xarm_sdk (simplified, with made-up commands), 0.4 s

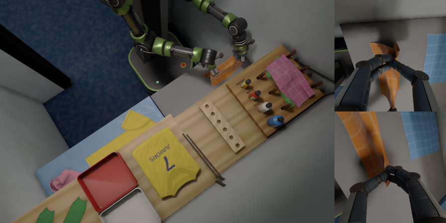R 464 98 87, 47 19 -86, 87 -25 42, 0, tips 0 -11 143, 12 -1 145, -12 2 143. L 468 277 85, 14 9 -99, 98 -18 12, 0, tips 0 7 142, 12 -4 145, -12 -4 144. Base. Camera 700 -405 1376, -16 10 -98, 57 82 0
right.set_servo_cartesian([463.7, 98.4, 87.1, 153.8, -16.5, 82.1])
right.set_gripper_position(0)
right.move_thumb(0.0, -11.3, 142.5)
right.move_index(11.5, -1.3, 145.2)
right.move_middle(-11.5, 1.9, 143.2)
left.set_servo_cartesian([467.6, 276.9, 84.7, 173.1, -6.3, 80.5])
left.set_gripper_position(0)
left.move_thumb(0.0, 7.4, 141.5)
left.move_index(11.5, -4.4, 144.7)
left.move_middle(-11.5, -4.5, 144.1)
base.move(0.0, 0.0, 0.0)

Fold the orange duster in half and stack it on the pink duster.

right.set_servo_cartesian([457.6, 96.8, 119.9, 149.1, -19.9, 82.3])
right.move_thumb(0.0, 3.6, 135.6)
right.move_index(11.5, -16.2, 137.2)
right.move_middle(-11.5, -4.9, 139.9)
left.set_servo_cartesian([461.3, 275.2, 117.4, 170.2, -8.0, 80.4])
left.move_thumb(0.0, -4.0, 136.1)
left.move_index(11.5, 7.1, 139.4)
left.move_middle(-11.5, 4.7, 139.8)
